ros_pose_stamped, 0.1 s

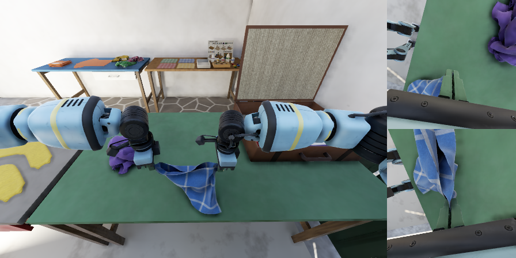R 443 -104 937, 0 1 -100, 100 1 0, 2. L 440 156 953, 0 0 -100, 98 20 0, 2. Base. Head 0 41. Camera 169 0 1376, 75 0 -66, 0 -100 0
right_pose: {position: {x: 0.4426, y: -0.1036, z: 0.9370}, orientation: {x: -0.705, y: -0.710, z: -0.003, w: 0.005}}
right_gripper: {position: 0.0022}
left_pose: {position: {x: 0.4399, y: 0.1561, z: 0.9529}, orientation: {x: -0.632, y: -0.775, z: 0.000, w: 0.001}}
left_gripper: {position: 0.0019}
base: {forward: 0.0000, left: 0.0000, turn_left: 0.000}
head: {pan: -0.001, tilt: 0.722}

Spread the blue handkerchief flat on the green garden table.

right_pose: {position: {x: 0.4675, y: -0.1100, z: 0.8991}, orientation: {x: -0.704, y: -0.709, z: 0.017, w: 0.022}}
right_gripper: {position: 0.0012}
left_pose: {position: {x: 0.4645, y: 0.1495, z: 0.9176}, orientation: {x: -0.647, y: -0.762, z: 0.013, w: 0.013}}
left_gripper: {position: 0.0041}
head: {pan: -0.001, tilt: 0.724}
